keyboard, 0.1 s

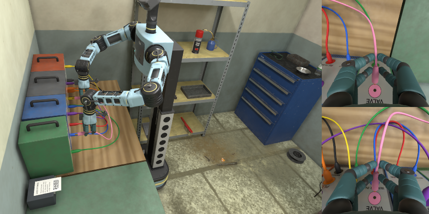R -387 858 1181, -4 100 -2, 38 0 -92, 2, tips 19 -3 128, 19 15 129, -19 13 131, -19 -12 130. L -277 861 871, -8 100 -2, 41 1 -91, 1, tips 19 10 129, 19 -8 130, -19 -13 131, -19 14 132. Base. Camera 1916, 8 60 80, 99 -13 0

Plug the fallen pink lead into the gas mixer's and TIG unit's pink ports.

R> a2 s1 x2 L> a2 s1 x1
